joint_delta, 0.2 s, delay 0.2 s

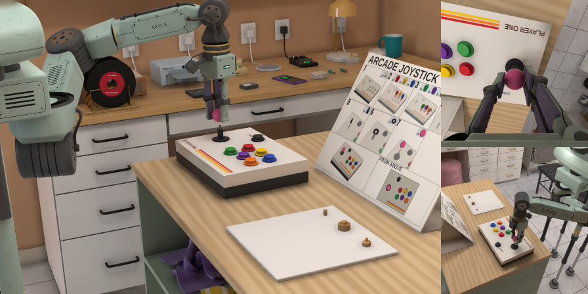R joints -71 111 74 99 -113 -101 -41, 679 142 127, 0 0 -100, -14 99 0, 31. Torso joints 585. Base. Camera -41 -1439 602, 39 87 -31, 90 -43 -5

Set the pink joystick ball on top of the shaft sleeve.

R500490508509510508497469
